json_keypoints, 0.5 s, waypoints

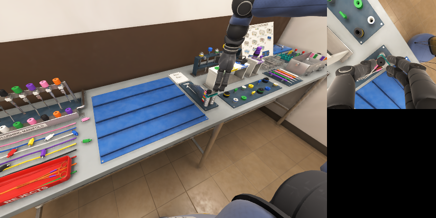R 637 -455 134, 0 0 -100, -86 51 0, 26, tips 0 -25 176, 15 24 178, -15 24 179. Base. Head -14 44. Camera 135 -28 536, 69 -17 -70, -24 -97 0
{"arm": {"points": [636.5, -454.7, 254.1, 656.5, -466.7, 134.1, 617.1, -443.4, 134.0], "thumb": [0.0, -24.6, 176.2], "index": [15.2, 23.6, 177.7], "middle": [-15.2, 23.8, 178.5]}, "base": [0.0, 0.0, 0.000], "head": [-0.246, 0.770]}

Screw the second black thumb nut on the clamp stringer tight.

{"arm": {"points": [632.0, -423.5, 265.2, 655.3, -421.0, 145.2, 609.5, -425.7, 145.1], "thumb": [0.0, -24.5, 176.2], "index": [15.2, 23.8, 177.4], "middle": [-15.2, 24.5, 178.5]}, "base": [-0.4, 0.5, 0.000], "head": [-0.244, 0.771]}
